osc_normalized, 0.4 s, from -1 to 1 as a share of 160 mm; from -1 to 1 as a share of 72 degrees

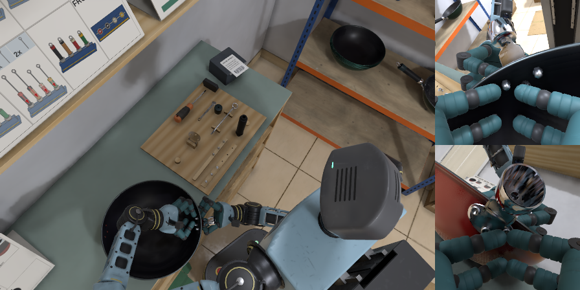R 311 176 65, 44 84 32, 60 -54 59, 0, tips 19 -8 108, 19 7 108, -19 6 110, -19 -7 113. L 308 182 64, -32 -76 -57, -66 61 -44, 12, tips 19 14 109, 19 -14 109, -19 -14 109, -19 14 109. Base. Camera 105 348 1090, 32 -34 -88, -60 -80 9

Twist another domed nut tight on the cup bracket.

[0.000, 0.000, 0.000, 0.000, 0.000, 0.000, 1.00, 0.000, 0.000, 0.000, 0.000, 0.000, 0.000, 0.000, 0.000, 0.000, 0.000, 0.000, 0.000, -0.066, 0.018, -0.011, 0.157, 0.356, 0.160, 0.78, 0.000, 0.000, 0.000, 0.000, 0.000, 0.000, 0.000, 0.000, 0.000, 0.000, 0.000, 0.000, 0.000, 0.000, 0.000]
